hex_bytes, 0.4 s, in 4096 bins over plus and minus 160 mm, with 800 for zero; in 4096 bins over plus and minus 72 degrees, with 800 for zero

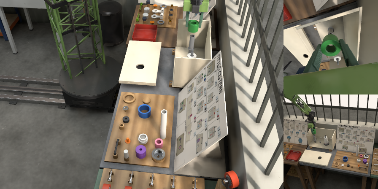R 231 816 1267, 0 100 0, 99 0 -13, 51. Base. Camera 1819, -1 71 70, 100 2 0

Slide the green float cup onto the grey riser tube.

8408198F08008008009BC800800800
